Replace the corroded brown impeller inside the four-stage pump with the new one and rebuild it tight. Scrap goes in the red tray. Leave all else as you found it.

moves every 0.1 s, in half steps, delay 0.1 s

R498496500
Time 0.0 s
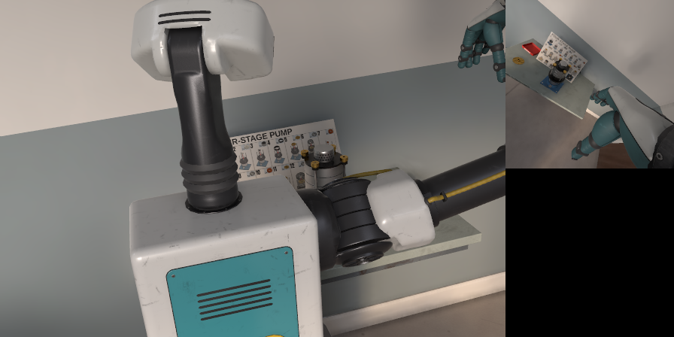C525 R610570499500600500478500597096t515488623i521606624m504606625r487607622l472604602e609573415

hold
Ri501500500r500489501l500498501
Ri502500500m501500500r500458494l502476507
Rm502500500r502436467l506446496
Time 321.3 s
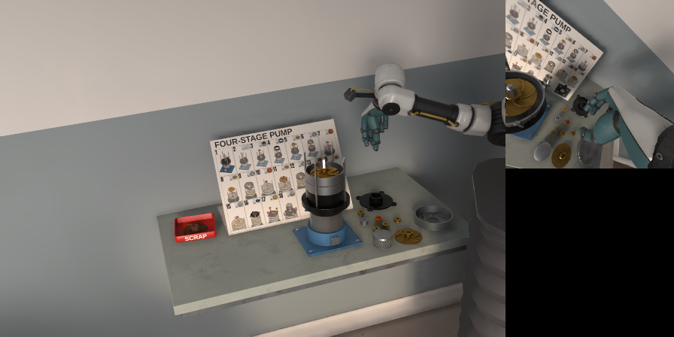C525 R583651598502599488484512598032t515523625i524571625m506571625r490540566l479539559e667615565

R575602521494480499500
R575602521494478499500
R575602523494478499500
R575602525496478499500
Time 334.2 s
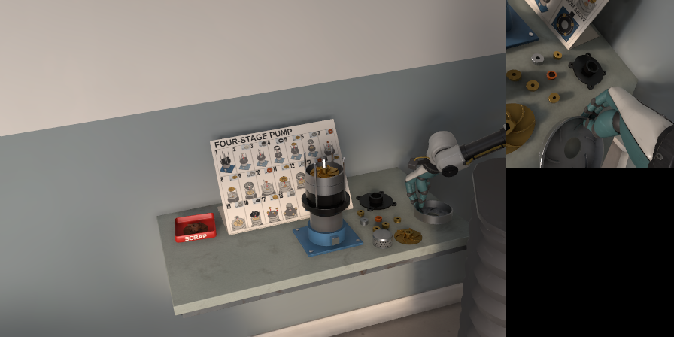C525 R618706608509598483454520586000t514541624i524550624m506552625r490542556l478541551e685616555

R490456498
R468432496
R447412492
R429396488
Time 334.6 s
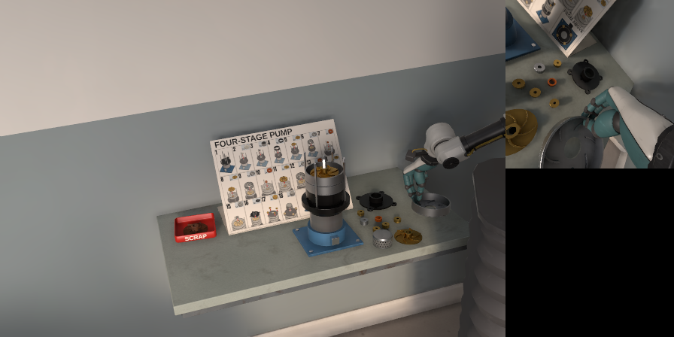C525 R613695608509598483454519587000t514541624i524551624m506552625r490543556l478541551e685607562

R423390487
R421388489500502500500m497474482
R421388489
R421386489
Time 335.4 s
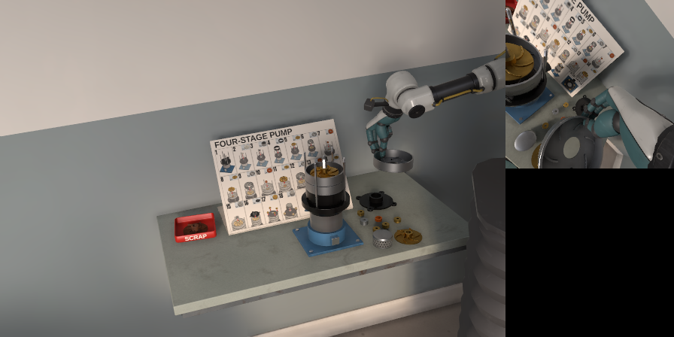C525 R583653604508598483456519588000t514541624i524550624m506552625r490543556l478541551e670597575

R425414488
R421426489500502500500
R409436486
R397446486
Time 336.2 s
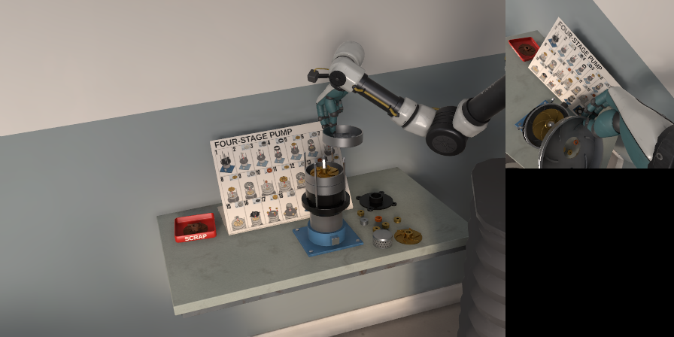C525 R543634599508598483457519588000t514541624i524551624m506552625r490543556l478541551e609622549

R443530491
R478538498
R502528502
R506510501
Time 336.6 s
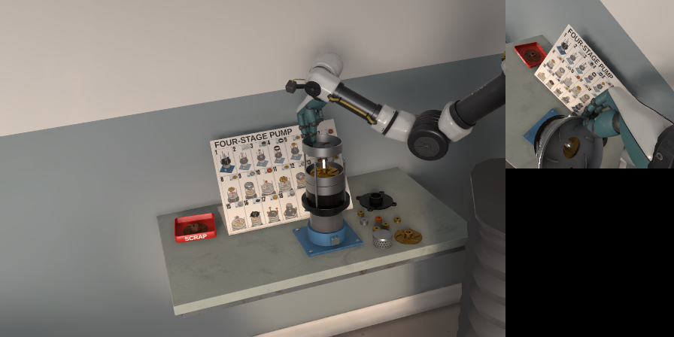C525 R536641598508598484457518588000t514541624i524551624m506552625r490543556l478541551e604622544

hold
Rt510543471m497474480
hold
hold
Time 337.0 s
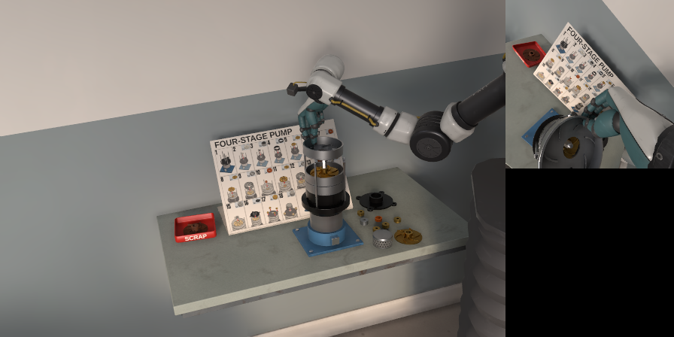C525 R536641598508598484457518589000t515541624i524551624m506551625r490543556l478541551e604622544

hold
R504494499
hold
hold
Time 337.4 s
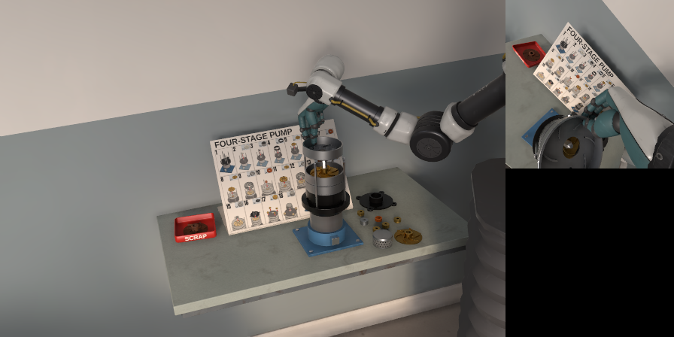C525 R536641598508598484457518589000t514541624i524551624m506551625r490543556l478541551e604622544

hold
R502496498502502492500
R502498498503502486500
R500498498502500488500
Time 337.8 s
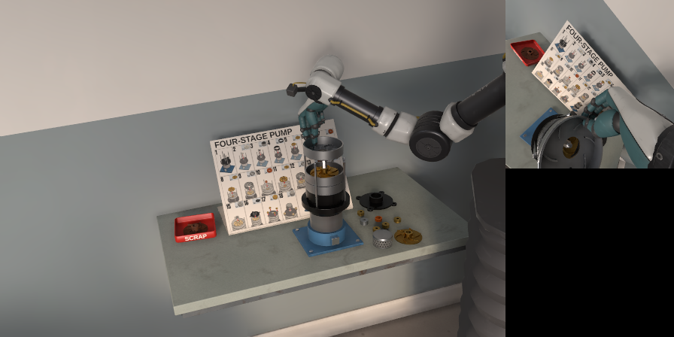C525 R536641599512598485459518589000t515541624i524551624m506551625r490543556l478541551e602621543

hold
Ri494482490m497473479
hold
hold
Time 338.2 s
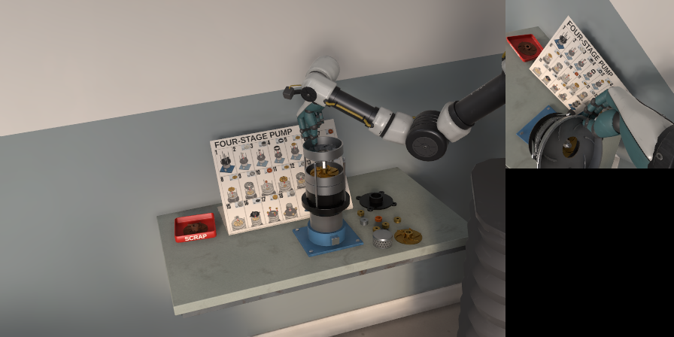C525 R536641599514598486459519589000t515541624i524551624m506551625r490543556l478541551e601621543

R505496497
hold
hold
hold
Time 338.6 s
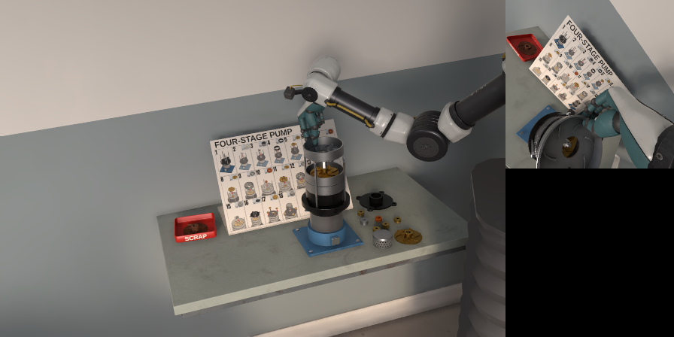C525 R537641599514598486459519589000t515541624i524551624m506551625r490543556l478541551e602621543

R502500498
R502504498
R502510498
R502508498
R503504496
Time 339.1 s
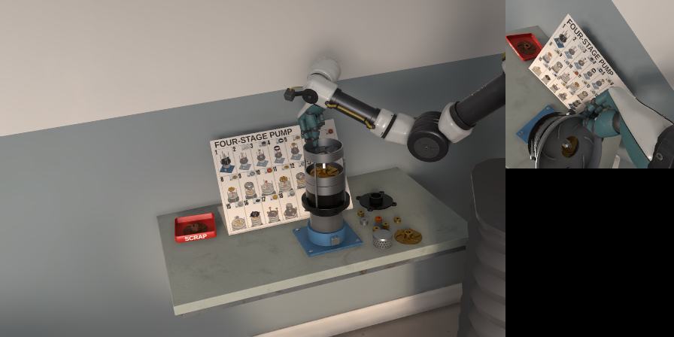C525 R537644599514598486459519589000t515541624i524551624m506551625r490543556l478541551e603622543

hold
hold
R500494498
hold
R500502498
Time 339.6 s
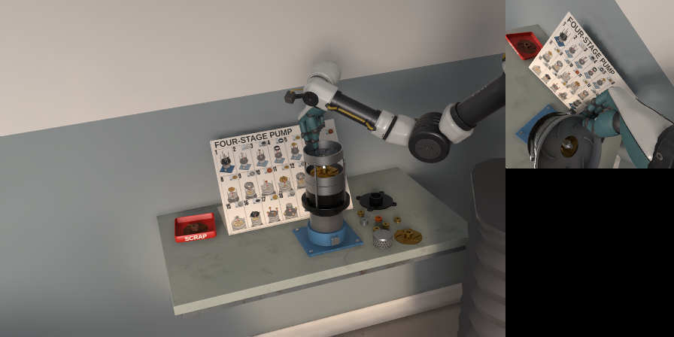C525 R537644599514598486459519589000t515541624i524551625m506551625r490543556l478541551e603622542

R502514498
R502528498
R504536499
R502534498
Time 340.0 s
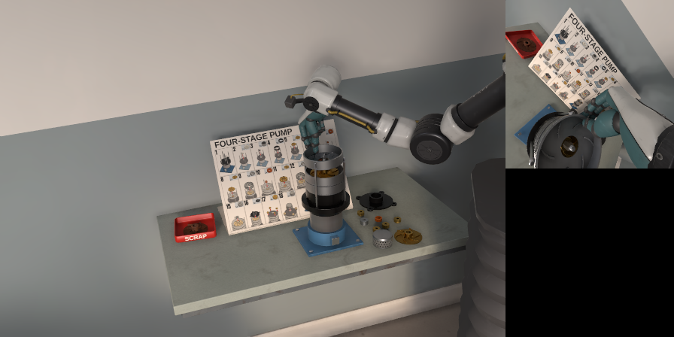C525 R537650599514598486459519589000t515541624i524551625m506551625r490543556l478541551e604623542

R502526498
R500512498
hold
hold
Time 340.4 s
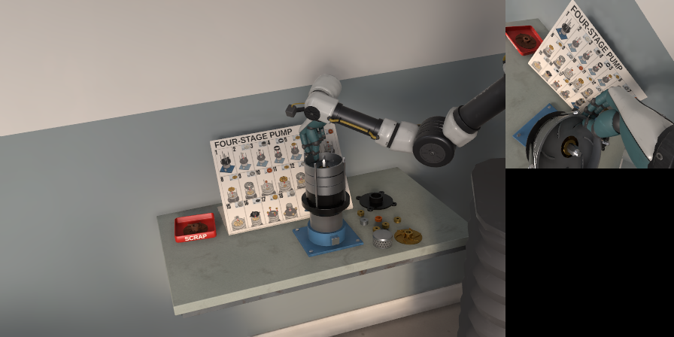C525 R537654599514598486459519589000t515541624i524551624m506551625r490543556l478541551e605624541

R503498496t506534481i496486493m498479485
Rt502513496i498495498m499492496
R503498496502500500500t500499500i499501500m500501500
R503494496t499497499i498504500m500504500
R503480496502500502500t500496499i500505500m501506500
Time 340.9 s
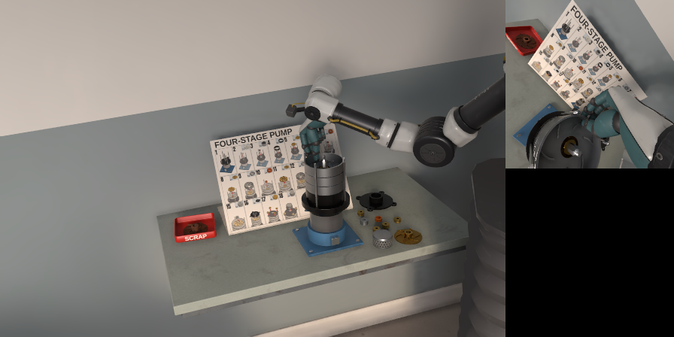C525 R537654599513598486459518589000t516539624i524552625m506551624r490543556l478541551e605625541

R500462498502500502500t500484499i501517500m500519500r500498504l500500503
R500438498504500503500i500517500m500516501r500499503l500499503
R505424497506500503500t499489501i499512501m500512501r500498507l501498506
R523414498505496505500t499497501i499503501r500499504
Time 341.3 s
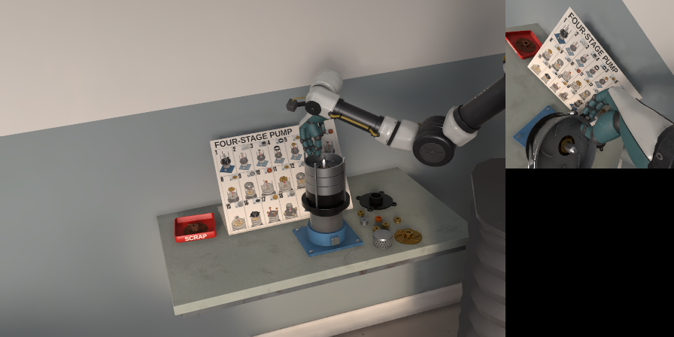C525 R537646599512599488458516590028t516525623i525568625m506568625r490542559l478541554e604623542

R547420501505492505500r500500504l500500503
R584456508503490505500t500501500r500500502l500500502
R610494513503488505500r500500502l500500502
R620530513504488503500r500500502
